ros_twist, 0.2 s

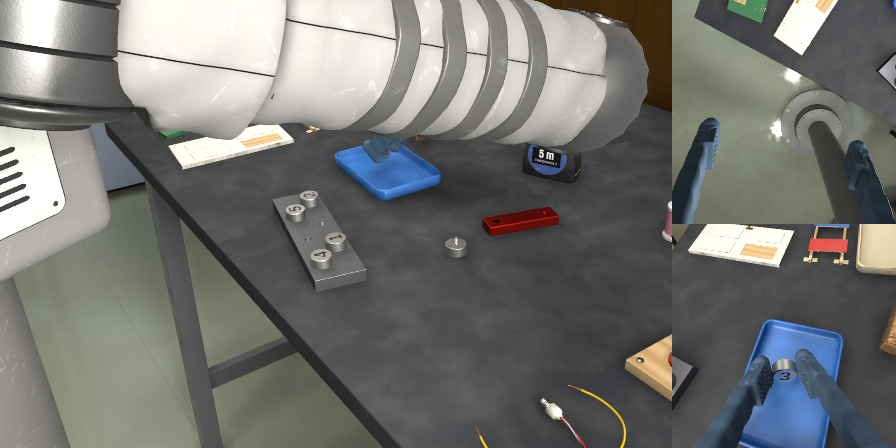R 619 25 847, -2 68 -73, 100 3 0, 24. L 371 309 1114, 0 0 -100, 0 -100 0, 124. Camera -122 -567 1288, 63 59 -51, 66 -75 -6

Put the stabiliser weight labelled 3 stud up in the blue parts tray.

right_twist: {linear: {x: -0.001, y: 0.006, z: -0.043}, angular: {x: 0.00, y: 0.00, z: 0.00}}
right_gripper: {position: 0.023}
left_twist: {linear: {x: 0.000, y: 0.000, z: 0.000}, angular: {x: 0.00, y: 0.00, z: 0.00}}
left_gripper: {position: 0.124}
